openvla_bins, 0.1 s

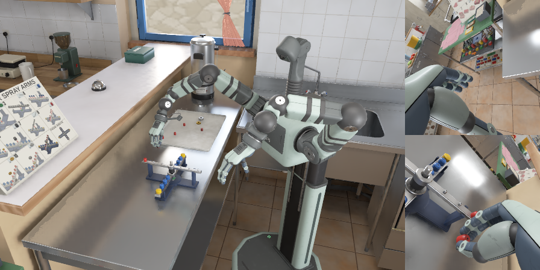R -219 47 1680, 0 87 49, -49 43 -76, 7, tips 12 27 104, 20 46 105, 5 48 105, -9 36 48. L 101 128 1106, 0 87 49, 90 -21 38, 81, tips 13 10 103, 18 -89 104, 3 -89 105, -11 -90 102. Base. Camera 1005, 0 -87 -49

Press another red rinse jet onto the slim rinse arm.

125 135 116 128 128 128 0 128 128 128 128 128 128 128 128 128 128 128 128 128 128 128 128 128 128 255 128 128 128 128 128 128 128 128 128 128 128 128 128 128 128
